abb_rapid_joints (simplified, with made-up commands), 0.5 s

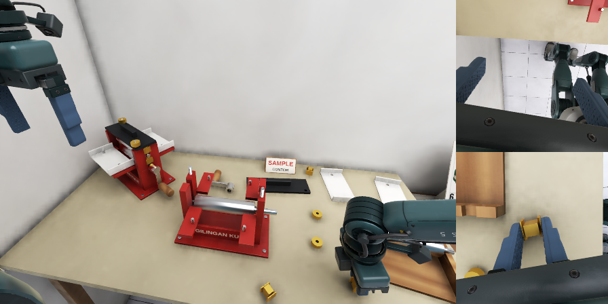R joints 101 24 -128 103 -95 69 -26, 438 -159 31, 8 -25 -97, -97 -25 -1, 24. L joints 14 118 12 112 127 -103 26, 300 387 377, 0 0 -100, 0 -100 0, 110. Torso joints 382. Base. Head 19 33. Camera 113 30 530, 79 28 -55, 33 -94 0
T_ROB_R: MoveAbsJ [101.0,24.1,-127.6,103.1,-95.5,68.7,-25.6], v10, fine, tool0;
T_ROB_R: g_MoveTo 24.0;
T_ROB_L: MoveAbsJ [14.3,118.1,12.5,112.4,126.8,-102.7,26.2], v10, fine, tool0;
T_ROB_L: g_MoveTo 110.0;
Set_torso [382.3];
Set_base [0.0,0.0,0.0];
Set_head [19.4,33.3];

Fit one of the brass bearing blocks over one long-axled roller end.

T_ROB_R: MoveAbsJ [109.4,19.6,-118.2,101.4,-88.7,74.6,-53.3], v300, fine, tool0;
T_ROB_R: g_MoveTo 0.0;
T_ROB_L: MoveAbsJ [14.4,118.1,12.5,112.4,126.8,-102.7,26.2], v10, fine, tool0;
Set_base [0.0,0.1,0.0];
